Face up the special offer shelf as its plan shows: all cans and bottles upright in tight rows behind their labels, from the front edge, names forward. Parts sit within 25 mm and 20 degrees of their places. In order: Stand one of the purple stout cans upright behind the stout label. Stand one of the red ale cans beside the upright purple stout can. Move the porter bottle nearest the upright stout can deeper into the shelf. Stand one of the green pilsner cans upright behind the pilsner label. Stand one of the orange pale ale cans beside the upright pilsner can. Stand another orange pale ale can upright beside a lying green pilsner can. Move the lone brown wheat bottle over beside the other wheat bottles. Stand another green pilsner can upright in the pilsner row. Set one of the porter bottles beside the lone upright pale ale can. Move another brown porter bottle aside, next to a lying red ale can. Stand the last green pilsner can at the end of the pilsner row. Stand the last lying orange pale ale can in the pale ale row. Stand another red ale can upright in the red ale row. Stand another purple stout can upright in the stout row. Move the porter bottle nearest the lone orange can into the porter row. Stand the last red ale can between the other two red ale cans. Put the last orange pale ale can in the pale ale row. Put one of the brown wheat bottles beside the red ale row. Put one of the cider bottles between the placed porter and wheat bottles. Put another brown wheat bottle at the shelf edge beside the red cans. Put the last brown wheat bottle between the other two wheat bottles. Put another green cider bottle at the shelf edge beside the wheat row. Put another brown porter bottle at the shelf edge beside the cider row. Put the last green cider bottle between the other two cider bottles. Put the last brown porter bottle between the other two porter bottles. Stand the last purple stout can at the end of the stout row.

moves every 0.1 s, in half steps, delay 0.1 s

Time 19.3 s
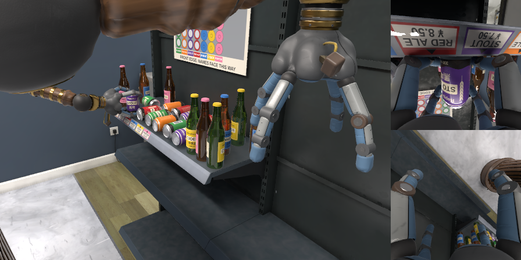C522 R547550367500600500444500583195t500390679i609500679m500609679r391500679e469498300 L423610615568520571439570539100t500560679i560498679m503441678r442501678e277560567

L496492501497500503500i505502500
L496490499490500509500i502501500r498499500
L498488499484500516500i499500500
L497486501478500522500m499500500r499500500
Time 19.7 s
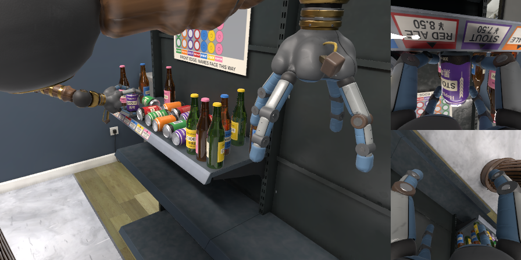C522 R547550367500600500444500583195t500390679i609500679m500609679r391500679e469498300 L423608615567527570436568535107t500563679i565500679m501436679r437500679e277556570

L496486499472500526500
L496484499469500529500e548370582
L498484499467500533500e560354582
L500484500467500533500
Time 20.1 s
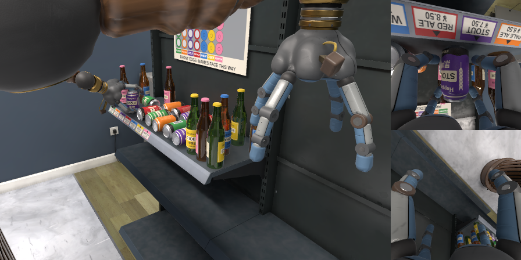C522 R547550367500600500444500583195t500390679i609500679m500609679r391500679e469498300 L422606614559553561423560521108t500563679i564500679m500436679r436500679e283534584

L498484499466500533500
L498484499468500531500
L497484501469500529500t500496500i496500500m500505500r505500500
L497486501469500529500t500490500i490500500m500510500r510500500e586368521
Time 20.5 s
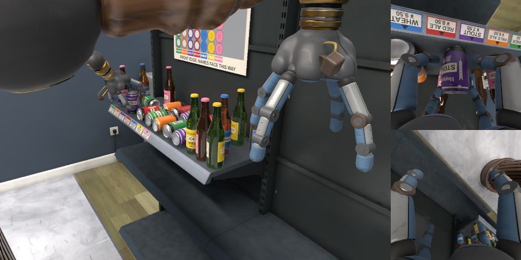C522 R547550367500600500444500583195t500390679i609500679m500609679r391500679e469498300 L421605614543578545411544509107t500563679i564500679m500436679r436500679e297505596

L499484502471500530500t500488500i488500500m500512500r512500500e593382513
L501484504469494528500t500489500i488500500m500511500r512500500e576426507
L501486504467486527500t500498499i497500499m500504499r504500499e557478507
L501486503467478527500t500499500i499500500m500502500r501500500e543522511
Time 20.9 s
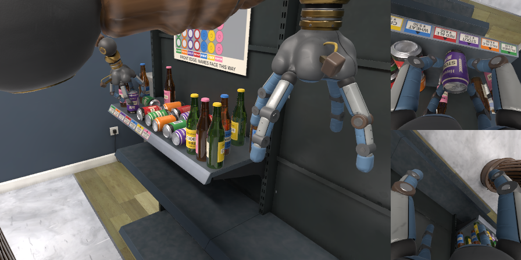C522 R547550367500600500444500583195t500390679i609500679m500609679r391500679e469498300 L421602613524593526403525497082t500550679i552500679m500449679r449500679e313483599

L500490500466466524500i499500500m500501500r501500500e540536512
L497492501470454519500t500495500i493500499m500507499r507500499e545524509
L497494503475444512500t500499500i499500500m500502500r501500500e538518507
L497496501480440508500t500499500i499500500m500502500r502500500
